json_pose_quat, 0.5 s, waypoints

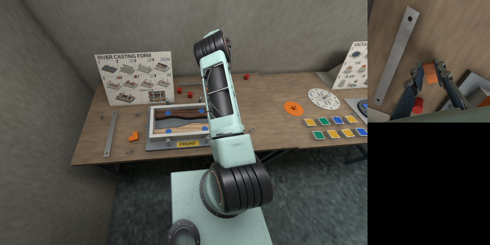R 675 -115 892, 1 0 -100, -73 -68 0, 26. Base. Head -5 58. Camera -11 128 1553, 53 -5 -85, -9 -100 0
{"arm": {"position": [0.675, -0.115, 0.892], "rotation": [0.001, -0.918, 0.397, -0.003], "gripper": 0.026}, "base": [0.000, 0.000, 0.000], "head": [-0.086, 1.011]}

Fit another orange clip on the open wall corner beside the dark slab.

{"arm": {"position": [0.601, 0.045, 0.960], "rotation": [0.000, -0.838, 0.546, 0.000], "gripper": 0.001}}
